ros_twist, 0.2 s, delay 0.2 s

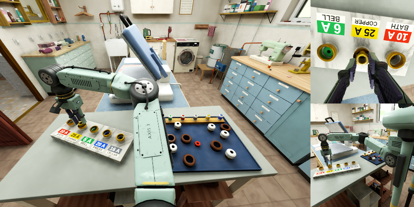R 658 380 84, 0 0 -100, 22 98 0, 23. Base. Camera 243 -1 502, 80 -1 -60, -1 -100 0

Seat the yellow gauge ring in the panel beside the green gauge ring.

twist: {linear: {x: -0.002, y: 0.000, z: -0.018}, angular: {x: 0.00, y: 0.00, z: 0.00}}
gripper: {position: 0.017}
cmd_vel: {linear: {x: 0.000, y: 0.000}, angular: {z: 0.00}}
